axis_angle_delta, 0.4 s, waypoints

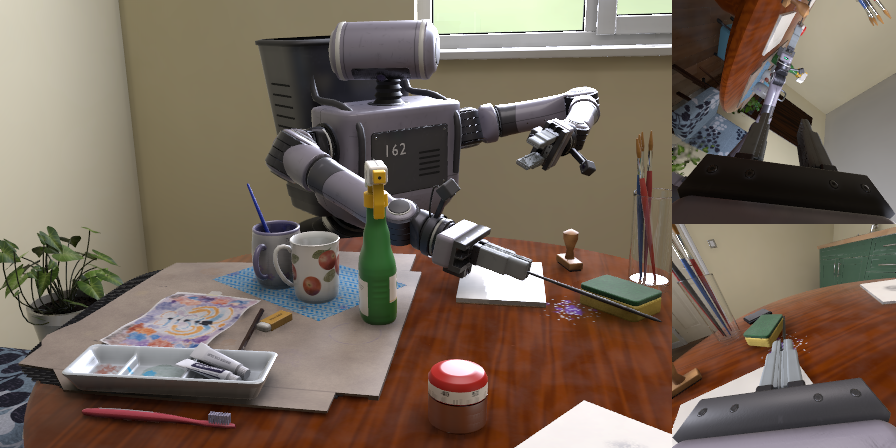R 768 -277 53, 90 39 -21, 40 -92 -1, 3. L 455 64 138, 31 -95 -3, 43 11 90, 40. Camera 1504 -1045 425, -82 50 -28, 53 85 -3

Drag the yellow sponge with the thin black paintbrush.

right position: -1.0 1.7 0.0; rotation: -0.03 0.06 1.00 1.3; gripper: 0.0
